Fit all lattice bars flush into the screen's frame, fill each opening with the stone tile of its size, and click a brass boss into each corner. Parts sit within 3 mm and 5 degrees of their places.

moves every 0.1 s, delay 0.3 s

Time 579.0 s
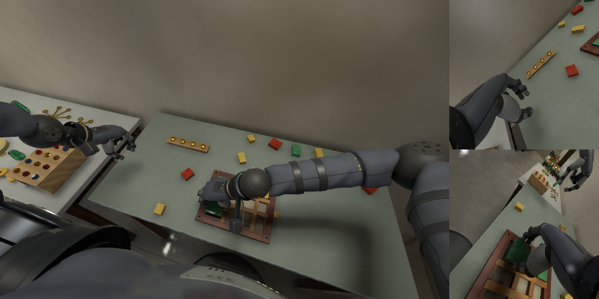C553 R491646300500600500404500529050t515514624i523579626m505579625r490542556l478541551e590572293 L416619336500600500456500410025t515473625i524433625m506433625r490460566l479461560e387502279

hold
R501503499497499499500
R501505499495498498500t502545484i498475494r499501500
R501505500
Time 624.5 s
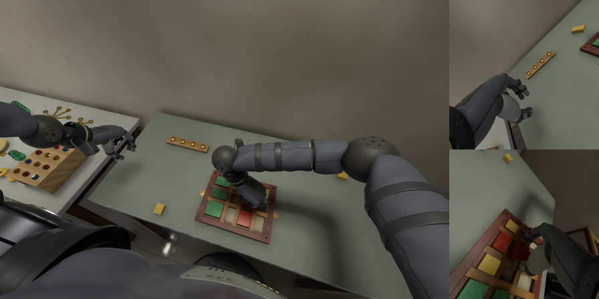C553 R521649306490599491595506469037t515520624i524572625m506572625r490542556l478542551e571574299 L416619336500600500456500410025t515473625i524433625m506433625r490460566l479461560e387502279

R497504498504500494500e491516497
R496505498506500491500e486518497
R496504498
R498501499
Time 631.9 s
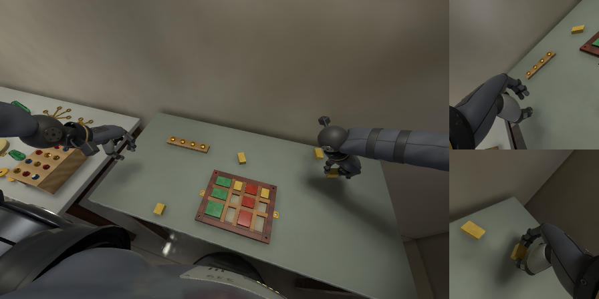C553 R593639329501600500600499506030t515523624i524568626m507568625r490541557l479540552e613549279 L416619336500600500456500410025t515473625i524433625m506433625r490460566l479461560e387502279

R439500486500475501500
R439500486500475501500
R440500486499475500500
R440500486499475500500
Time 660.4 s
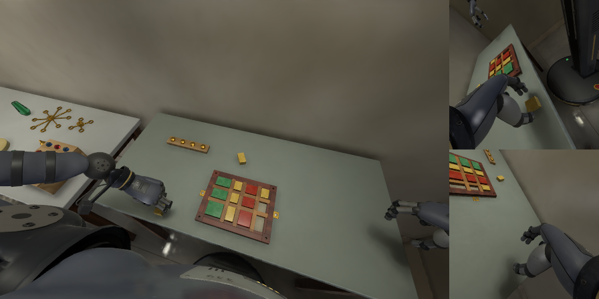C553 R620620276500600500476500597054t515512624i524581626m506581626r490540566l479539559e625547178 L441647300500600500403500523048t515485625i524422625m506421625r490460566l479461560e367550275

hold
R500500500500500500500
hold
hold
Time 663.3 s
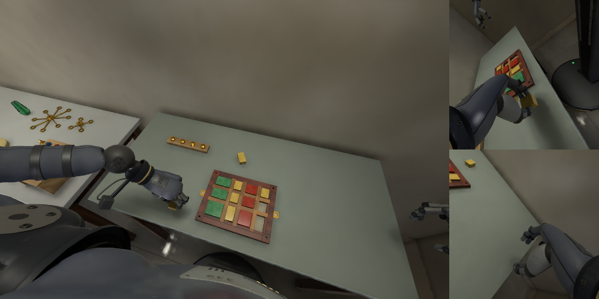C553 R627619275500600500493500600054t515512624i524581626m506581626r490540566l479539559e624546176 L464640301500600500403500524023t515472624i524434625m506433625r490459557l479460552e373566287

L560500501500501500500r500498499l500499499
L560500501
L559499501500501499500
L558499500500502499500
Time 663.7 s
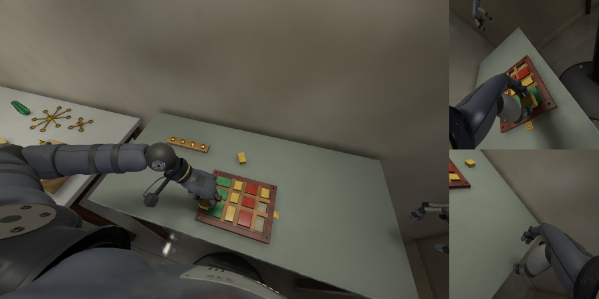C553 R627619275500600500493500600054t515512624i524581626m506581626r490540566l479539559e624546176 L490640302500600500403500525023t515472624i524434625m506433625r490459556l478459551e392586304

L556501500
L550503500
L542506500500501500500
L530511500
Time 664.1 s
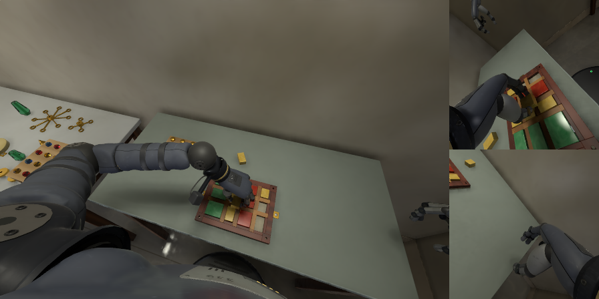C553 R627619275500600500493500600054t515512624i524581626m506581626r490540566l479539559e624546176 L515640303500600500404500527023t515472624i524434625m506433625r490457556l478458551e417597314

L518515500501501499500
L507511500
L501503500500500499500
hold
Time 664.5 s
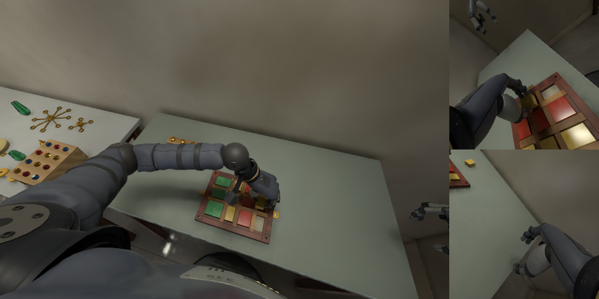C553 R627619275500600500493500600054t515512624i524581626m506581626r490540566l479539559e624546176 L531643303499600500404499528023t515472624i524434625m506433625r490457556l478458551e429601316

hold
L501503499498499507500
L502506499496499513500
R500500500 L503505499497499509500
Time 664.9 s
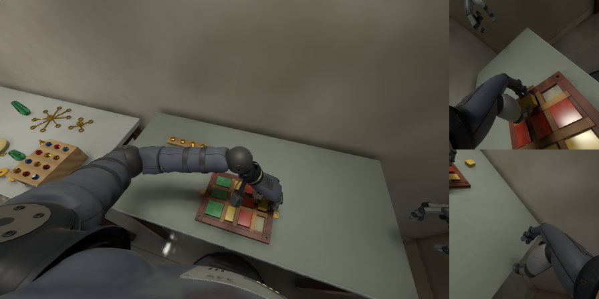C553 R627619275500600500493500600054t515512624i524581626m506581626r490540566l479539559e624546176 L533646303500600500404500529023t515472624i524434625m506433625r490457556l478458551e431602316

L501505500499500503500
L501503501
L503501502
L503501501501500499500
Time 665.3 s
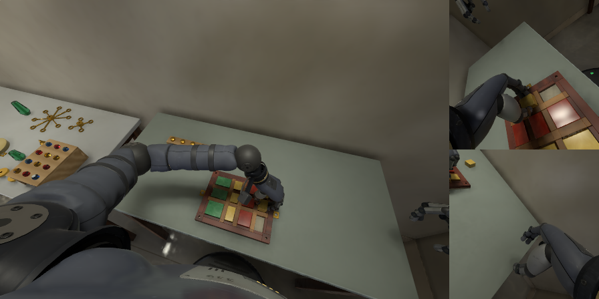C553 R627619275500600500493500600054t515512624i524581626m506581626r490540566l479539559e624546176 L533648302488599496404490528023t515472624i524434625m506433625r490457556l478458551e437602317

L500503500502500497500
L497505498503499492500
L494507498504499488500
L495505498503500491500
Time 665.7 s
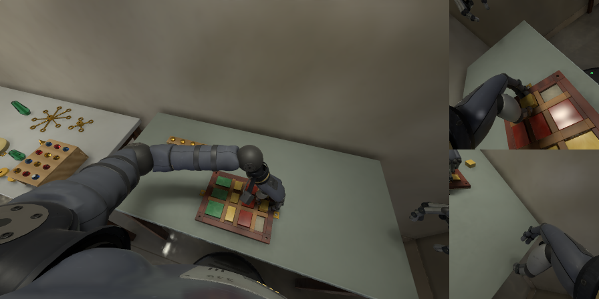C553 R627619275500600500493500600054t515512624i524581626m506581626r490540566l479539559e624546176 L534649303489599497404490528023t515472624i524434625m506434625r490457556l478458551e437602317

Lt504472489
hold
hold
Lt501486496i499507498m500507497
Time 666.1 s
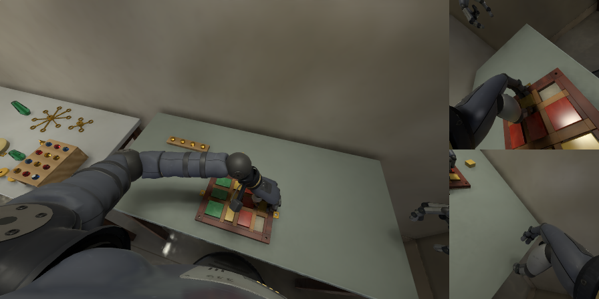C553 R627619275500600500493500600054t515512624i524581626m506581626r490540566l479539559e624546176 L533651303502600501404501527023t515472624i524434625m506434625r490457556l478458551e431605314

Lt499500500i500501500m500501500
Lt500501500i500498500m500498500
L500499500t500502500i500497500m500497500
Lt500503500i500496500m500496500
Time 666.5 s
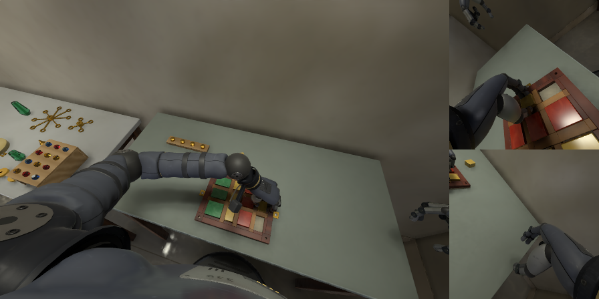C553 R627619275500600500493500600054t515512624i524581626m506581626r490540566l479539559e624546176 L533651302501600501404501527024t515473624i524434626m507434625r490457556l478458551e430605313

hold
Lm500499500r500502502l501502502
Lt500502500
Lt500502500r500501502l500501501
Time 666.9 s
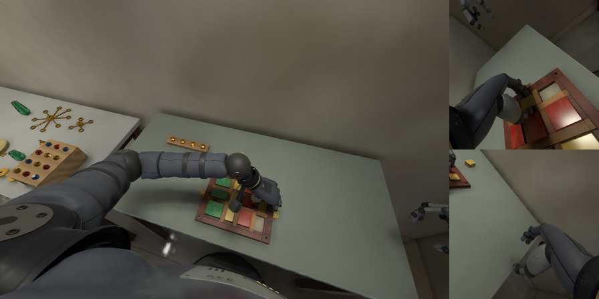C553 R627619275500600500493500600054t515512624i524581626m506581626r490540566l479539559e624546176 L533651302501600501404501527031t515475624i524430626m507430626r490457556l478458551e430605313

Lr500500501l500500501
L500498500t500503500r500500501
L500494500
L500487500t500502500
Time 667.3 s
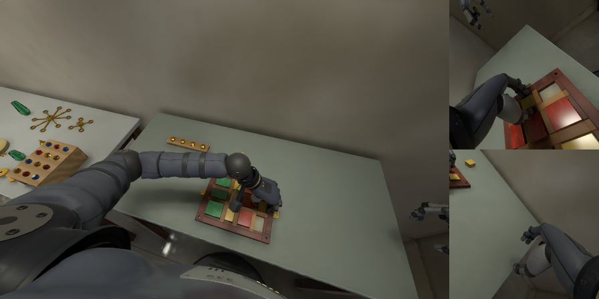C553 R627619275500600500493500600054t515512624i524581626m506581626r490540566l479539559e624546176 L533651302501600501404501527032t515476624i524429626m507429626r490459558l478460552e430605314

L500479500499500501500t500499500r500500502l500500502
L499480501i499500500l500500503
L500489500t500498500l500501503
Lr500500502l500500502
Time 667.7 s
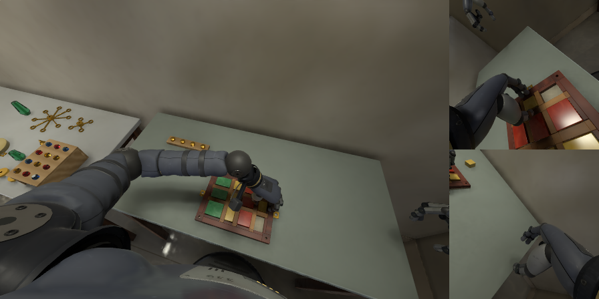C553 R627619275500600500493500600054t515512624i524581626m506581626r490540566l479539559e624546176 L533647302501600501404501527035t515479624i524429626m507429626r490459559l478460553e431604314

L500500500l500500502
Lr500500502
L499499506499499500500t500508501i500493500m500492500r500500502l501500502
L496497515499496500500t500508501
L492496527500493500500t500507500r499500502
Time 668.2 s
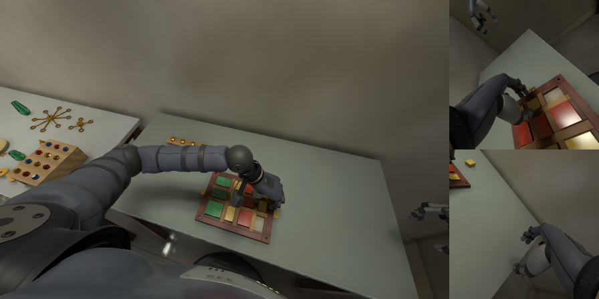C553 R627619275500600500493500600054t515512624i524581626m506581626r490540566l479539559e624546176 L533643302500600500404500527033t515477624i524429626m507429626r490459562l478460557e431602316

L489497537500491500500r499500502l500500501
L486499547500489500500r500500502e485488504
L484500555500487500500l500501501
L483500559500486500500r500501501
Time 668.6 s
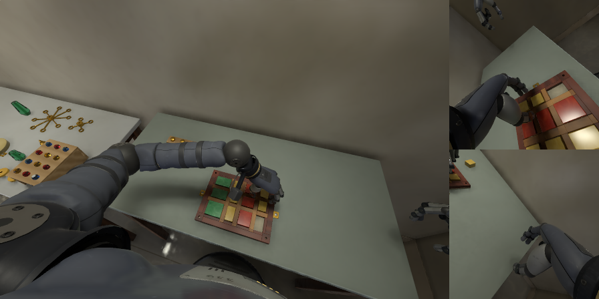C553 R627619275500600500493500600054t515512624i524581626m506581626r490540566l479539559e624546176 L530642311500600500402500520048t515484625i524422626m507422626r490459564l479460559e427599317

L483500559500487500500
L484502555500487500500
L486504549501488500500
L489509538501490501500
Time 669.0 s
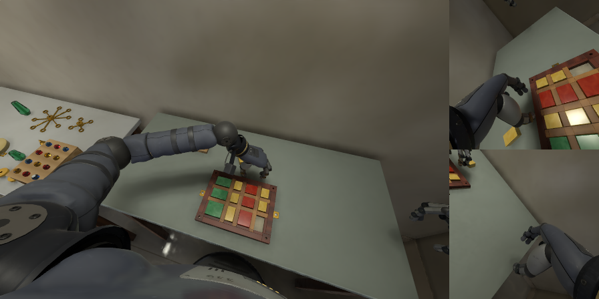C553 R627619275500600500493500600054t515512624i524581626m506581626r490540566l479539559e624546176 L524642334500600499400500501048t515485624i524422626m507421626r490460566l478461560e422595318

L493515526500493501500
L496515514500496500500
L498508505
hold
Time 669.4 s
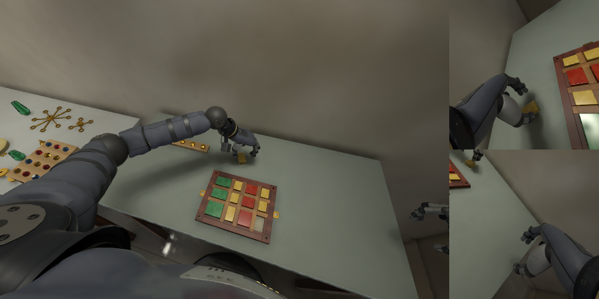C553 R627619275500600500493500600054t515512624i524581626m506581626r490540566l479539559e624546176 L518644352500600499401500486048t515485624i524422626m507421626r490460566l478461560e422594319

hold
L500507499501500500500t500496500i500505500m500505500
L500515499t500495500i500506500m500506500
L500515499t500495500i500506500m500506500
